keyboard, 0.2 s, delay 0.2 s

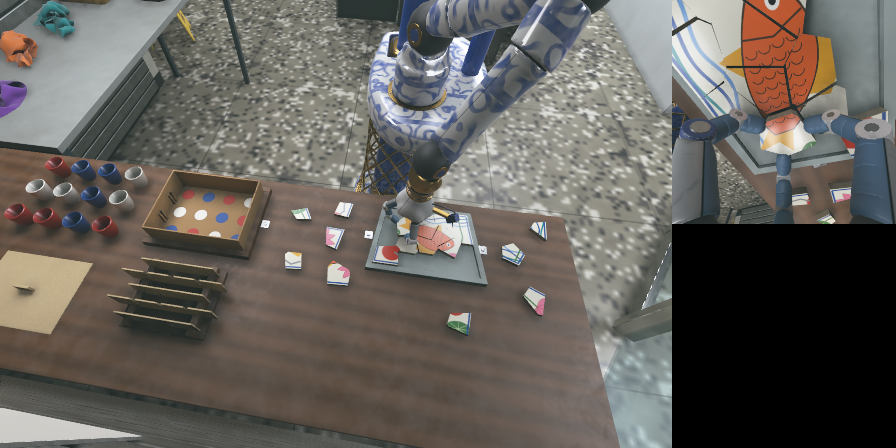R 181 726 442, -1 100 1, -88 -1 -48, 45, tips 0 -30 134, 27 16 134, -27 15 134. Base. Camera 753, 0 85 53, 100 0 0

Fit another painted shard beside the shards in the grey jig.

> x15 thumb 0 -2 0 index 2 1 1 middle -3 2 2
